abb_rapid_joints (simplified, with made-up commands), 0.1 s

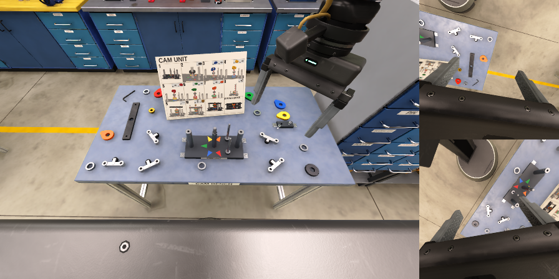R joints 137 31 -97 131 -63 46 -115, 335 -142 1288, -12 12 -99, 68 73 1, 110. L joints -5 147 4 96 -78 56 107, 379 517 1389, 0 0 -100, 0 100 0, 110. Torso joints 844. Base. Head 0 57. Camera 120 0 1526, 54 0 -84, 0 -100 0
T_ROB_R: MoveAbsJ [137.0,30.7,-97.2,131.3,-62.5,45.8,-115.0], v10, fine, tool0;
T_ROB_R: g_MoveTo 110.0;
T_ROB_L: MoveAbsJ [-4.5,146.7,4.2,95.5,-77.8,55.7,106.7], v10, fine, tool0;
T_ROB_L: g_MoveTo 110.0;
Set_torso [844.0];
Set_base [0.0,0.0,0.0];
Set_head [0.1,57.3];

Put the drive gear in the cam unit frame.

T_ROB_R: MoveAbsJ [134.6,39.1,-100.4,135.5,-63.5,41.8,-110.8], v400, fine, tool0;
T_ROB_L: MoveAbsJ [-4.5,146.6,4.2,95.6,-77.8,55.6,106.8], v10, fine, tool0;
Set_base [-0.1,0.0,0.0];
